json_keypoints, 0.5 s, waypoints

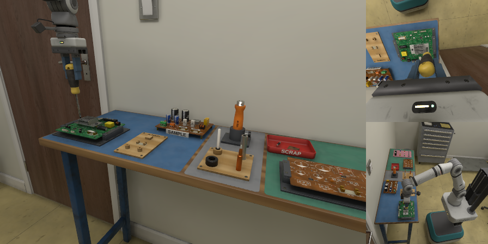R 604 104 198, -1 0 -100, 13 99 0, 34. Base. Camera 11 -457 294, 91 26 -33, 28 -96 2
{"arm": {"points": [604.5, 104.5, 317.9, 600.0, 77.9, 197.9, 607.0, 130.9, 197.8]}, "base": [0.0, 0.0, 0.000]}

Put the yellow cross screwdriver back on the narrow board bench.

{"arm": {"points": [606.0, 104.1, 351.6, 603.3, 81.6, 231.7, 608.4, 125.2, 231.5]}, "base": [0.2, 0.0, 0.000]}
